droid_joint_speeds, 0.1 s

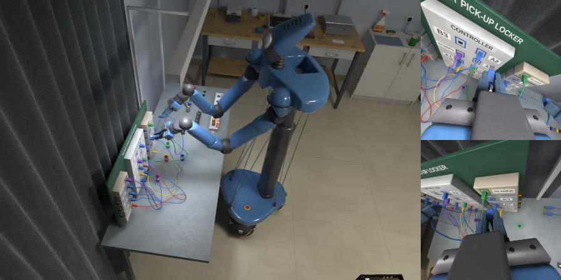R joints -13 38 107 -2 -98 19, 693 -77 374, 71 14 -69, -2 -97 -23, 15. L joints -4 42 95 13 -85 8, 759 115 381, 75 -28 -60, -15 -95 26, 15. Torso joints 691. Base. Camera 765 1454 1686, -17 -68 -71, -98 20 5

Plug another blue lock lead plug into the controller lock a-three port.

[-0.30, 0.02, -0.74, -0.97, 0.33, 0.42, 1.00, -0.08, 0.08, -0.66, -0.21, 0.27, -0.79, 1.00, 0.000, 0.000, 0.000, 0.00]
